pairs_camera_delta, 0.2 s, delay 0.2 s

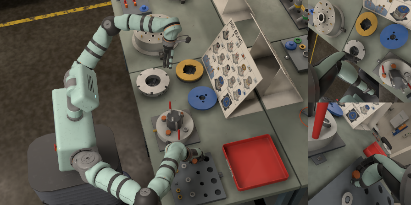R 185 263 1822, 7 59 80, 92 -36 18, 29, tips 13 19 104, 17 60 105, 3 60 105. L 66 -168 1855, -5 99 14, 14 14 -98, 81, tips 13 10 103, 18 -89 104, 3 -90 105. Base. Camera 2545, -7 -59 -80

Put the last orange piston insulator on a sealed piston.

R: position x=+0 y=+1 z=+0 rotation rx=-0.1 ry=-1.2 rz=-1.4 grip=-10 thumb thumb_x=+0 thumb_y=+5 thumb_z=+0 index index_x=+0 index_y=-6 index_z=+0 middle middle_x=+0 middle_y=-7 middle_z=+0 | L: position x=+1 y=+0 z=+0 thumb thumb_x=+0 thumb_y=+0 thumb_z=+0 index index_x=+0 index_y=+0 index_z=+0 middle middle_x=+0 middle_y=+0 middle_z=+0 | base forward=+0 left=+0 turn_left=+0.0
